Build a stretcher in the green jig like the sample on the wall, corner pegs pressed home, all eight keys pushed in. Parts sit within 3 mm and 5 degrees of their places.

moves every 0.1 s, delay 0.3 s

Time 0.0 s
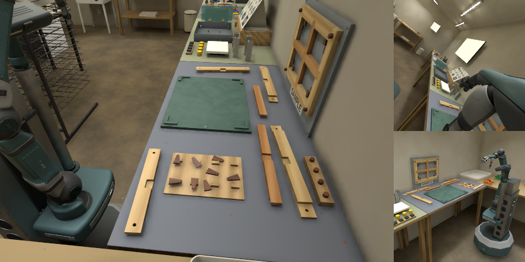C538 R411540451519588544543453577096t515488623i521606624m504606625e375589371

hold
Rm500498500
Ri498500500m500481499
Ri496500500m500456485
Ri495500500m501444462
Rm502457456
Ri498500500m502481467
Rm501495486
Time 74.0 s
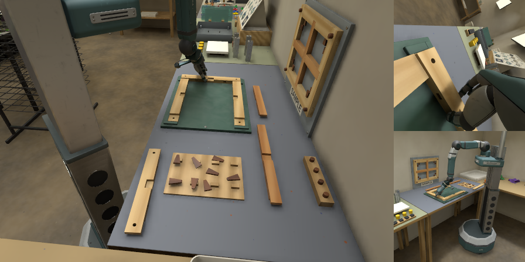C538 R511633531542591497509499600019t515524624i515571625m506545563e483497492

hold
hold
Rt503524492i504472491
Rt500501500i500499500
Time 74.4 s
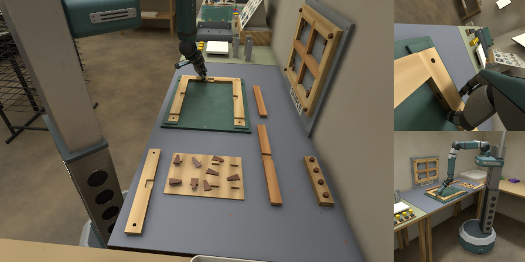C538 R511634531542591497509499600019t515524624i515572625m506545563e483498492

Rt500498500i500502500
Rt500497500i500504500
Rt500488500i500510500m500499503
Rt500486500i500512500m500499506
Rt500491500i500507500
Rt500498500i500499500m500500506
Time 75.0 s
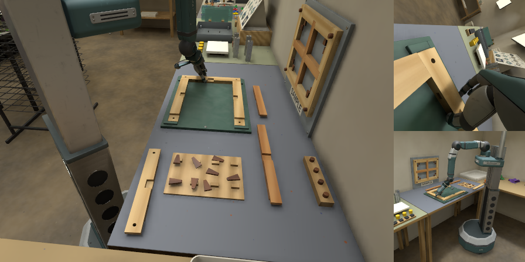C538 R511634531542591497509499600026t515519624i515577625m506545563e483498492

Rm500500506
hold
hold
R500500498m500500501
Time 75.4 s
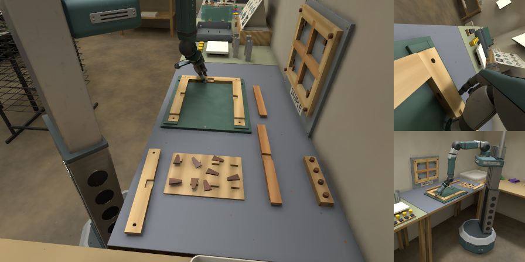C538 R511634531542591497509499600038t515511624i515583625m506544570e483498492

R500500496t500501500
R500500496
R500500498500500500500
R500500499
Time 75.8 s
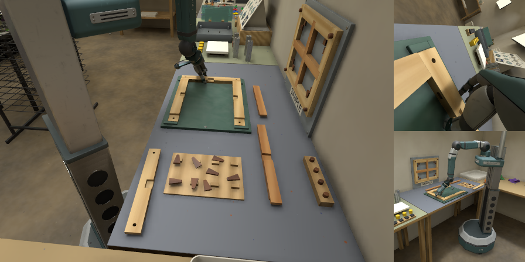C538 R511634530542591497509499600036t515512624i515582625m506543574e483498492

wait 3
R500500503
R501500505
hold
R500500501
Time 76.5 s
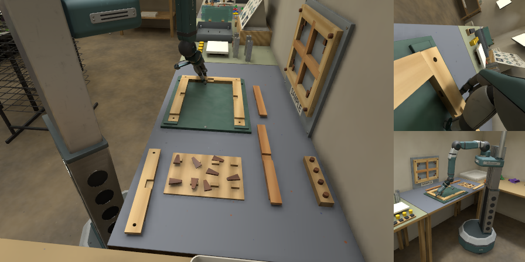C538 R511634530542591497509499600035t515512624i515582625m506543574e483498492

hold
hold
R500486500
R500473499500501501500
R499474496500507507500
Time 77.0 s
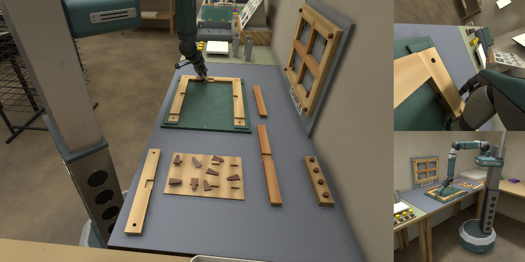C538 R511634531542591497509499600035t515512624i515582625m506543574e483498492

R498483491499515514500
R498491488499521519500
R498496487499524521500
R498499485498526521500
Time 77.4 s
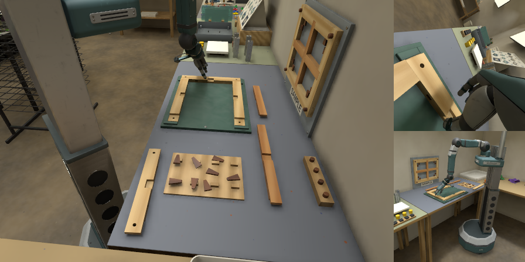C538 R510625530535594495516500599035t515512624i515581625m506543574e483487491

R498499485498526520500
R498499485497527518500
R498499485497527518500
R497500484496528517500
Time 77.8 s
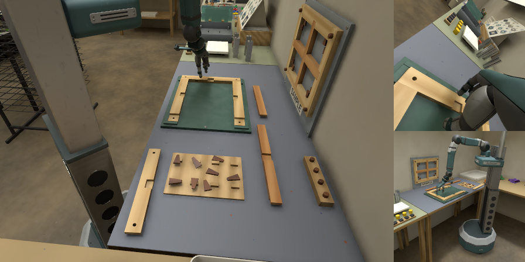C538 R508624524502599487549510587035t515512624i515581625m506543574e486482489

R497501483496528516500
R497500483495529515500
R496500483495529514500
R496500483494529513500
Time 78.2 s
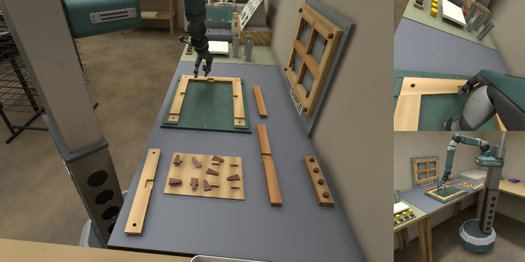C538 R505624517472595489574529560035t515512624i515581625m506543574e488480486

R496500483493529512500
R495500483493530511500
R494500483492530510500
R494500482491530510500
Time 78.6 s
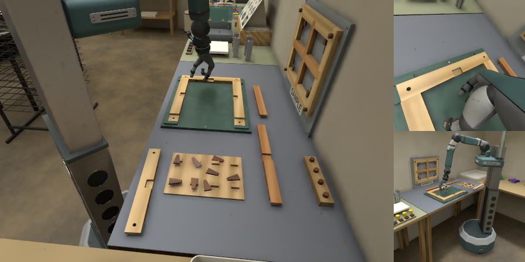C538 R502624510450587499584549522035t515512624i515581625m506543574e490479484

R494500482490530509500
R493500483489530508500
R492500483488530507500
R491499483487529506500
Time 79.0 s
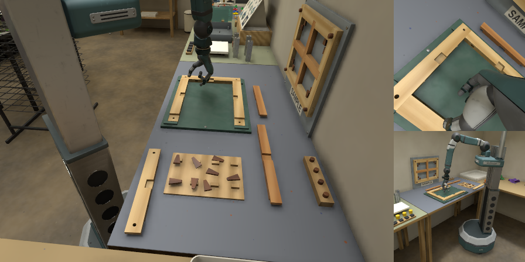C538 R499623504441579514576561479035t515512624i515581625m506543574e492479482

R491499483486529505500
R491499484485529503500
R490499484484528502500
R490498484483527502500
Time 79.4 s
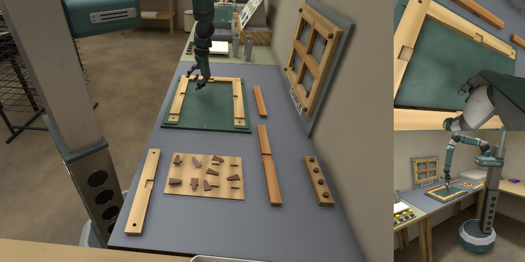C538 R495623497442577526552560439035t515512624i515581625m506543574e493479482

R490498484482527501500
R489498485480526499500
R489498485479525498500
R490498486479524497500
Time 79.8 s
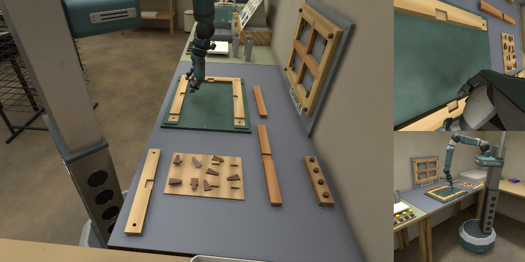C538 R492622490451582530518543411035t515512624i515581625m506543574e493480482

R491498486480522496500
R493499489483517496500
R495499493488511497500
R498500497493506499500
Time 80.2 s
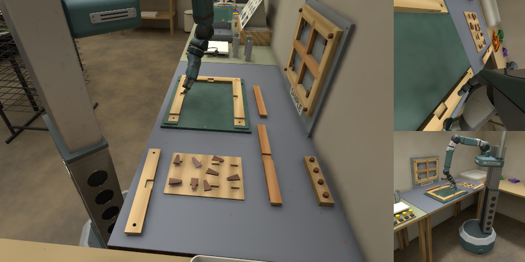C538 R487622483463591519484514402035t515512624i515581625m506543574e492484484

R499500499
R500500499500500500500
R500500500
hold
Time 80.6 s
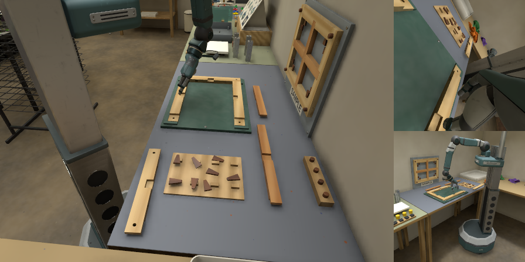C538 R486622480468594510470500405035t515512624i515581625m506543574e491486485

B500500501
B503500511
B507500528
B510500544
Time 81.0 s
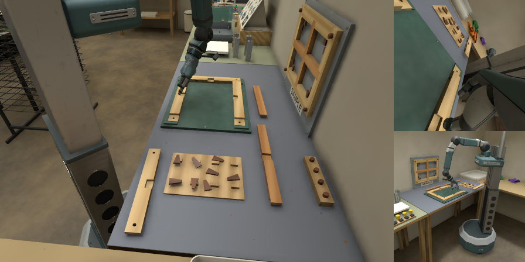C538 R486622480468594510470500405035t515512624i515581625m506543574e491486485

B511500547
B509500537
B505500519
B500500501
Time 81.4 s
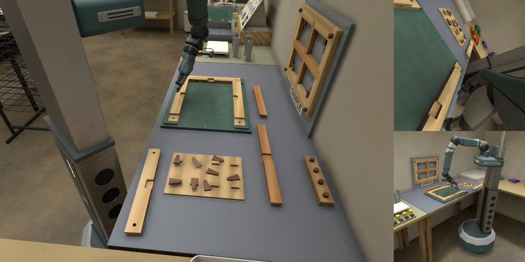C538 R481622489467594507480500402035t515512624i515581625m506543574e486486494

B497500489
B495500480
B494500473
B493500466
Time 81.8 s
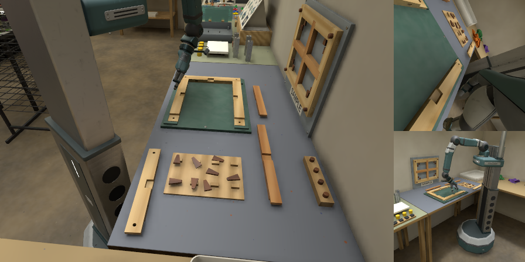C538 R479622491467594506483500402035t515512624i515581625m506543574e484486496

R501500499 B491500460
B489501454
B487501447
B485501441
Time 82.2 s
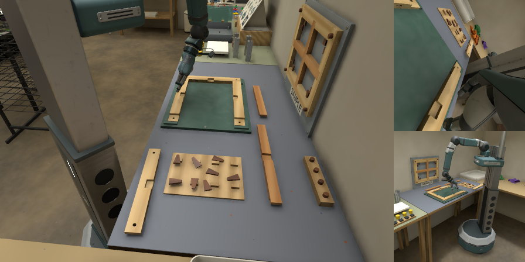C538 R484622483468594509473500404035t515512624i515581625m506543574e490486488

B484501436
B483501431
B483501428
B481501424
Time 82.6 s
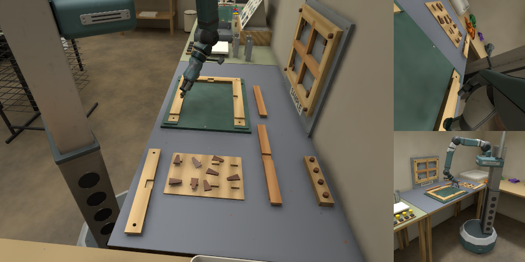C538 R491622468470594514457500410035t515512624i515581625m506543574e497486472

B480502420
R500499499 B480502417
B480502415
B479502415
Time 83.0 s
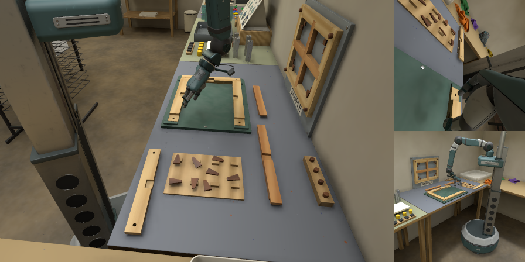C538 R495622448474594521438500421035t515512624i515581625m506543574e502486450

B479502415
B479502415
B479502416
B480502418
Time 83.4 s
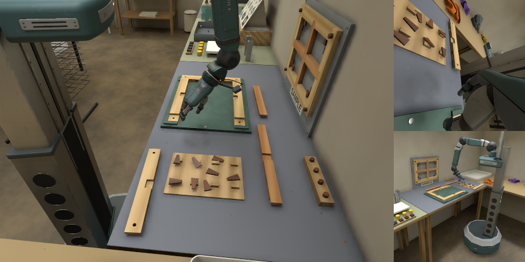C538 R494622424480594527420500439035t515512624i515581625m506543574e502486424

B481502420
B481502423
B482502427
B483502432
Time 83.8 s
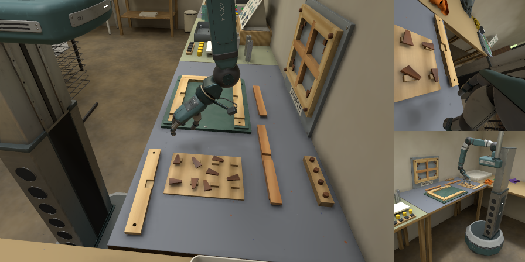C538 R488622401487594531408500461035t515512624i515581625m506543574e495486400

B484502436
B485501442
R500500501 B487501447
B489501452
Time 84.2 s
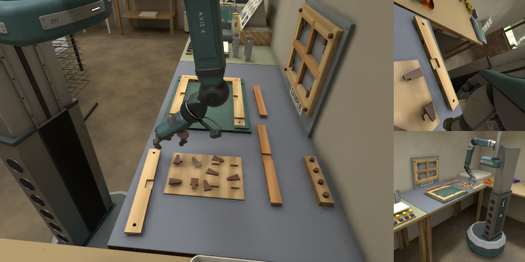C538 R478622384494594533402500481035t515512624i515581625m506543574e485486381

B490501458
B492501465
B494501472
B495501479
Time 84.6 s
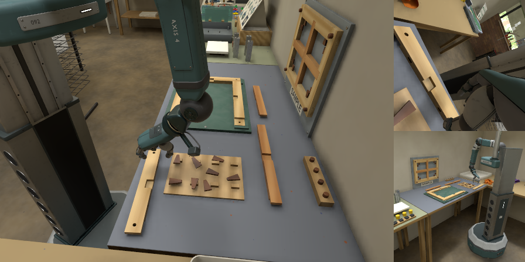C538 R469622374499594533400500495035t515512624i515581625m506543574e476486370

B497501487
R501500501
hold
hold
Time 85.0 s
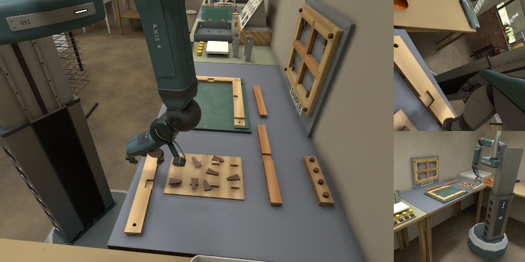C538 R465622369501594533400500502035t515512624i515581625m506543574e471486365

hold
hold
R498511499500501500500 B500500500
R497523498
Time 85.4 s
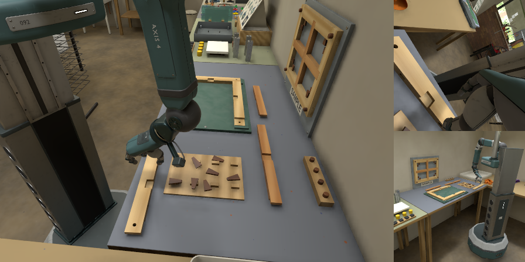C538 R465622370501594533400500502035t515512624i515581625m506543574e471486366

R497528497500501500500
R498527498500501500500
R499522499
R499517500
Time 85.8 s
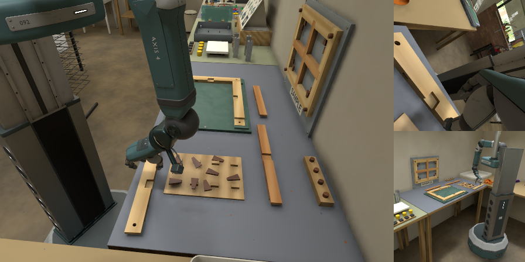C538 R464629369501594533400500503035t515512624i515581625m506543574e471493364

R500509500
R500503500
hold
hold
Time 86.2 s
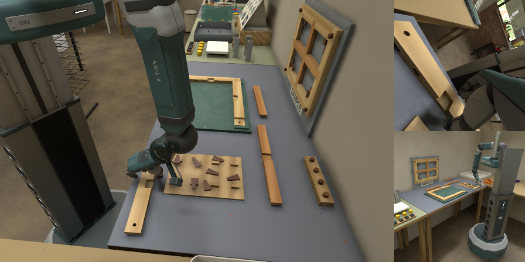C538 R464637369501594533400499503035t515512624i515581625m506543574e471501364

Rt500505500i500495500
hold
Ri500495500
Rt500504500i500495500
Ri500495500
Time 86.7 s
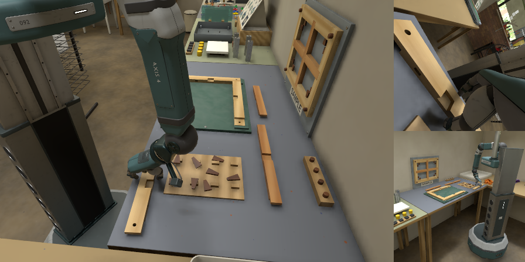C538 R464637369501594533400500503030t515515624i515578625m506543574e471501364

Rt500503500i500495500
Rt500504500i500495500
Ri500494500
Rt501508499i501491498
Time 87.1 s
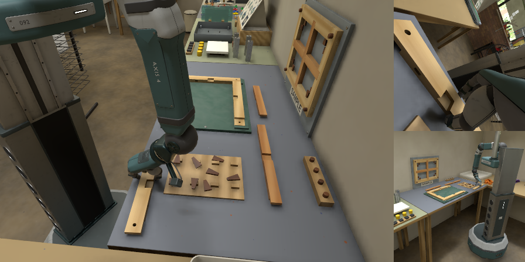C538 R464637369501594533400500503024t515519624i515573625m506543574e471501364

Rt503527493i504473491m500500498
Rt505544482i507459479m500500497
Rt506548478i508456476m500500497
R500493500t506549477i508455475m500500497
R500481500m500500497
